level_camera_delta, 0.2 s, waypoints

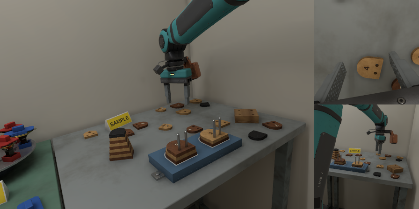R 58 199 713, 0 100 0, -82 0 58, 70. Camera 263, -3 28 96, 99 11 0

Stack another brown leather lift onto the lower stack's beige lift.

R506512579500529500500
